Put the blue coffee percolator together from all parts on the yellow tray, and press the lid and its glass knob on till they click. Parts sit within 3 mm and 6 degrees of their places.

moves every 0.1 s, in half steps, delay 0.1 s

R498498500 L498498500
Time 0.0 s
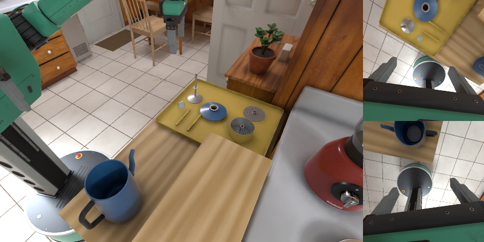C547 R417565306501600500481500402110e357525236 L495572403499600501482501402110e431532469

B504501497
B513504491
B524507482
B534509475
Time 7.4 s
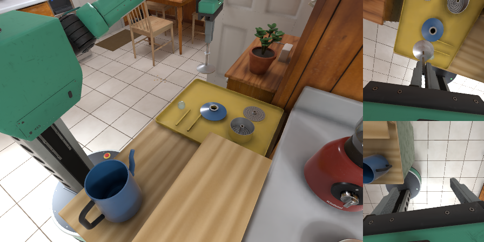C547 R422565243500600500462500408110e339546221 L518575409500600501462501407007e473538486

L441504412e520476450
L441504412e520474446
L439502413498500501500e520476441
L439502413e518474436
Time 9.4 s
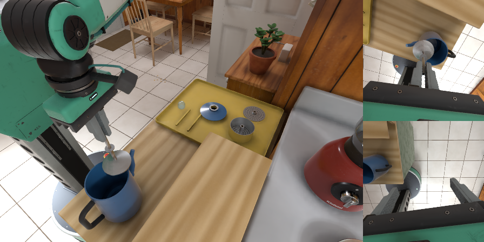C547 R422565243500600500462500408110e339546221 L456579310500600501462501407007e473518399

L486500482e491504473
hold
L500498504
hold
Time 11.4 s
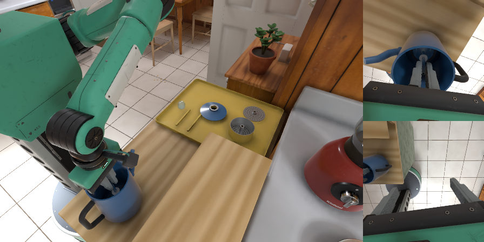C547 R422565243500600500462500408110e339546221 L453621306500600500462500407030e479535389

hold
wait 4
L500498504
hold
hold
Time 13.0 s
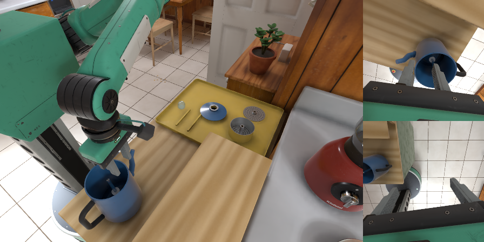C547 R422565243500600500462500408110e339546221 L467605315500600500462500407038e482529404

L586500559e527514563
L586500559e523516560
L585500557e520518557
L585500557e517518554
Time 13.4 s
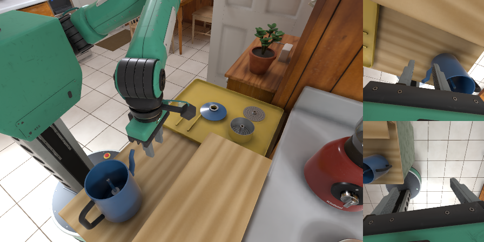C547 R422565243500600500462500408110e339546221 L486606328500600500462500407038e487532419

L585500557e513516551
L586500559
L586498559
L586498559
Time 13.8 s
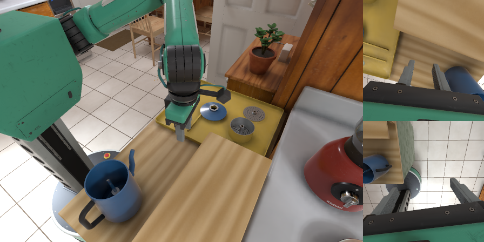C547 R422565243500600500462500408110e339547221 L506606340499600500462500407038e490536431

L585500557
L585500557e506514528
L585500557
L585498557
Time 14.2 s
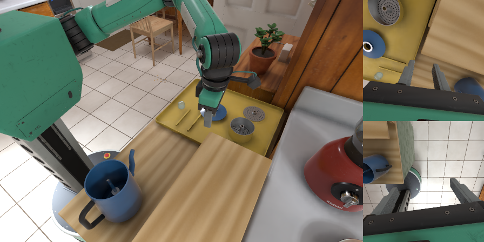C547 R422565243500600500462500408110e339547221 L525606353499600500462500407038e491539439

L585502557
L585510557
L583520556e507524506
L571542550e509530501
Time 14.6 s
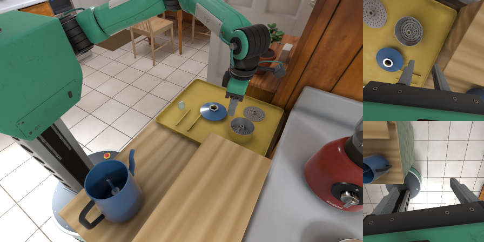C547 R422565243500600500462500408110e339547221 L541608364499600500462500407038e492544443

L559562542e512540497
L541580530
L525586518
L510572509
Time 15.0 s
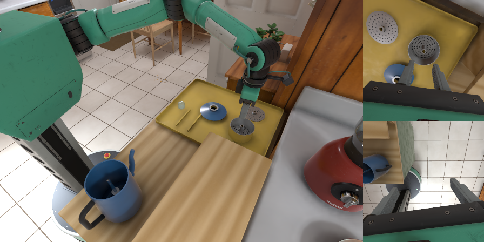C547 R422565243500600500462500408110e339547221 L554626373499600500462500407038e495554443

L502550504
L498524501
R497498503 L496506502
hold
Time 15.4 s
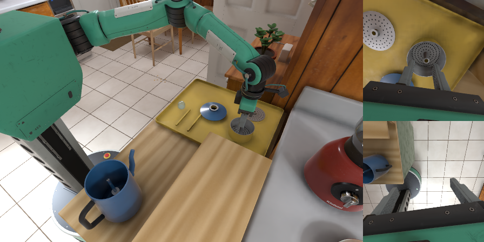C547 R422565243500600500462500408110e339547221 L554633373499600500462500407038e496558443

hold
L502520495
L506542489
L504548494
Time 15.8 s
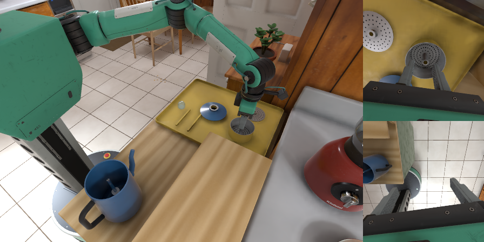C547 R422565243500600500462500408110e339547221 L555637371499600500462500407038e496560441

L500540500
L499522503
hold
hold
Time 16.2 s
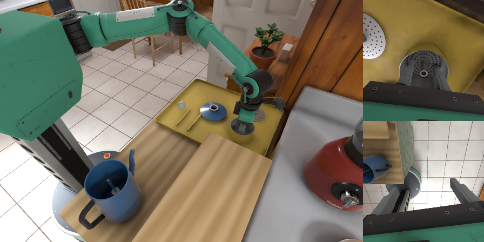C547 R422565243500600500462500408110e339547221 L555643371499600500462500407038e497564440

L499496503500500500462
L499498503
hold
hold
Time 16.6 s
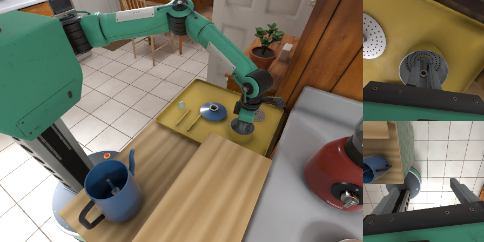C547 R422565243500600500462500408110e339547221 L555643371499600500462500407014e497564440

hold
hold
L499470503e498482494
L499440503
L498412501
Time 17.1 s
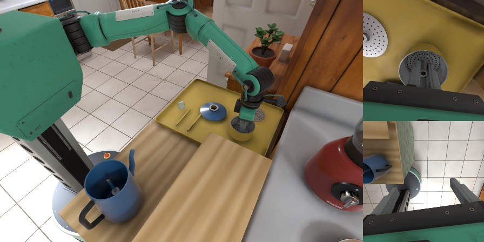C547 R422565243500600500462500408110e339547221 L555637371500600500462500407013e496559440

L494398502
L493390499
L485396496
L469402483e486450493
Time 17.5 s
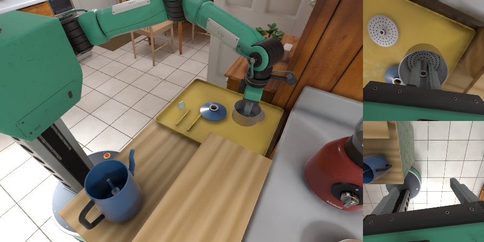C547 R422565243500600500462500408110e339547221 L554617371500600500462500407013e495552441

L449416472
L431436460
L417460453
L410482447
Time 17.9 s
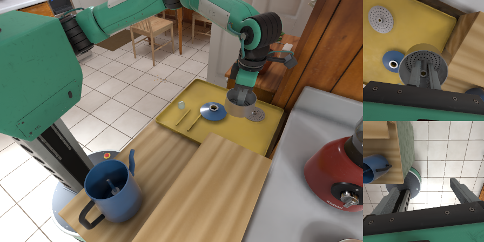C547 R422565243500600500462500408110e339547221 L539600361500600500462500407013e491540441

L407496446e493480479
L407502446e493480475
L407502446e496486469
L407504446e496488465
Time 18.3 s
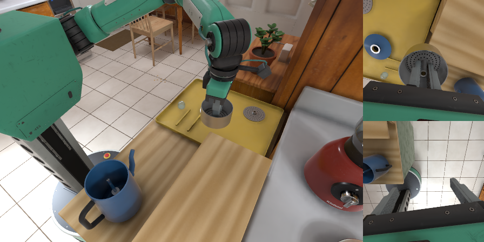C547 R422565243500600500462500408110e339547221 L519600348500600500462500407013e490536436

L408504448e494488461
L408502448e494488455
L407502446e492488451
L407504446e490488446
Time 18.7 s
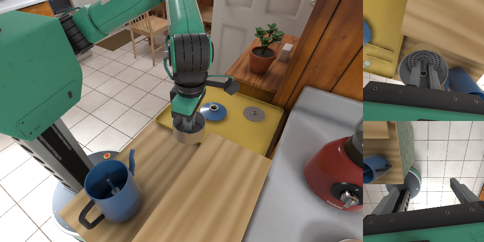C547 R422565243500600500462500408110e339546221 L499601335500600501462500407013e488532426

L407504446
L408502448
L408502448
L408502448e478488433
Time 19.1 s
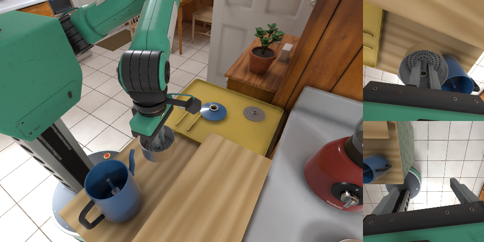C547 R422565243500600500462500408110e339547221 L479602322500600501462501407013e485529413

L405504447e475488430
L405504447e474494429
L413504450e473498431
L431502462e475500446
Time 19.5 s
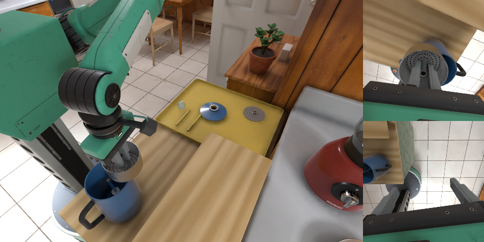C547 R422565243500600500462500408110e339546221 L462603311500600501462501407013e481527402

L452500475e482502462
L476498489e491502480
hold
hold
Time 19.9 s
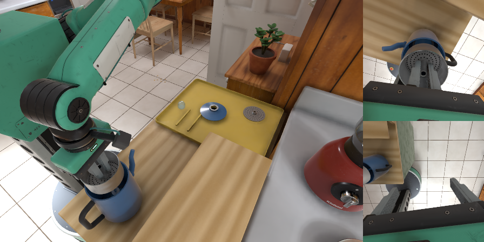C547 R422565243500600500462500408110e339546221 L453604306500600500462500407013e476526393

hold
L499514503
L499528503
L499530503
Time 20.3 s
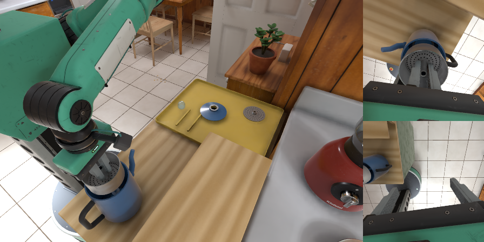C547 R422565243500600500462500408110e339546221 L453607306500600500462500407013e477528392

L499526503
L497538503
L497552503
L499560503e506528484
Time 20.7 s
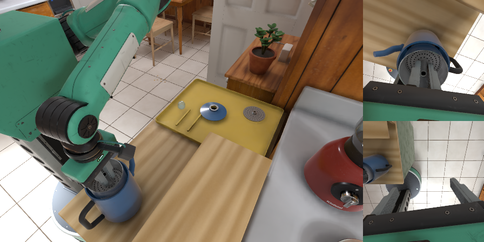C547 R422565243500600500462500408110e339546221 L453616306500600500462500407013e478533390

L501556502e504526483
L499542503e503522488
L499526503500500500525e503516492
L497510503
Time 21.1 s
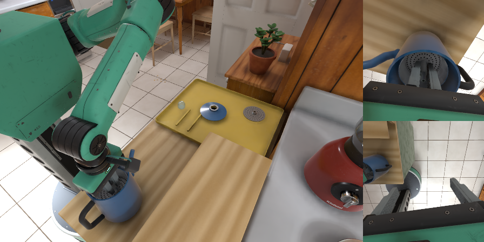C547 R422565243500600500462500408110e339546221 L453626306500600501462500407028e479537388

hold
hold
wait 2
L499470503
L502440504
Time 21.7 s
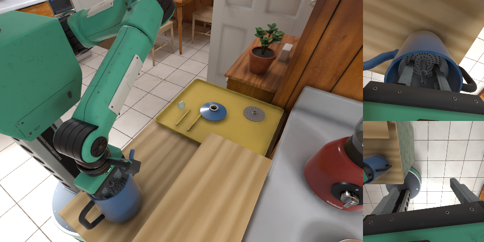C547 R422565243500600500462500408110e339546221 L453626306500600501462501407038e479536388

L508416509
L519408518e498462536
L544430538e509472553
L569462555e524490566
